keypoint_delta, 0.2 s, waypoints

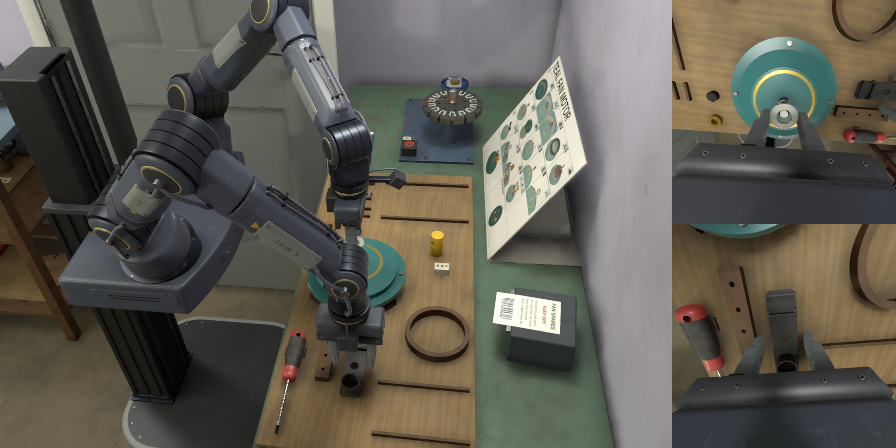R -28 916 676, 0 100 0, 99 0 -15, 52. L -19 825 892, 0 100 0, -15 0 -99, 37. Base. Camera 958, -4 66 75, 100 6 0

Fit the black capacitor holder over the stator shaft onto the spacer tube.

R500512501540500492461500504 L500513500506500535495500463 B500500500
